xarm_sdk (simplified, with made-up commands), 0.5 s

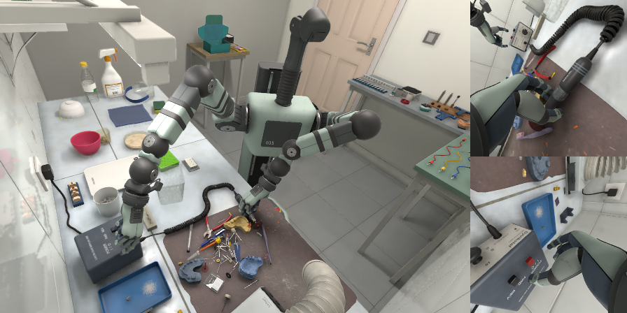R 550 -513 106, 7 -63 -78, 87 42 -26, 41, tips 12 3 104, 13 76 106, 5 37 63, -8 34 56. L 378 -129 19, 14 6 -99, -40 92 0, 27, tips 13 -20 105, 20 -60 105, 5 -59 105, -8 -34 56. Base. Camera 942 -295 728, -77 12 -62, 6 99 11
right.set_servo_cartesian([550.3, -512.5, 106.0, -161.6, 35.1, 126.5])
right.set_gripper_position(429)
right.move_thumb(12.4, 2.9, 104.5)
right.move_index(12.7, 75.6, 105.6)
right.move_middle(5.4, 36.9, 62.5)
right.move_ring(-8.2, 33.6, 55.6)
left.set_servo_cartesian([377.7, -129.4, 19.2, 179.8, 8.6, -156.5])
left.set_gripper_position(287)
left.move_thumb(13.0, -19.5, 104.6)
left.move_index(19.7, -59.8, 105.0)
left.move_middle(5.2, -58.9, 105.2)
left.move_ring(-8.4, -33.7, 55.5)
base.move(0.0, 0.0, 0.0)

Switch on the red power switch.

right.set_servo_cartesian([551.7, -515.6, 89.1, -161.6, 35.1, 126.4])
right.set_gripper_position(427)
right.move_thumb(12.5, 3.7, 104.5)
right.move_index(12.8, 75.1, 105.6)
right.move_middle(5.4, 36.9, 61.7)
right.move_ring(-8.2, 33.6, 55.7)
left.set_servo_cartesian([378.4, -130.5, 19.1, 179.8, 8.6, -156.6])
left.set_gripper_position(36)
left.move_thumb(13.1, -25.1, 104.7)
left.move_index(19.7, -53.2, 105.1)
left.move_middle(5.2, -55.9, 105.5)
left.move_ring(-8.1, -33.4, 56.1)
base.move(0.1, -0.1, 0.0)
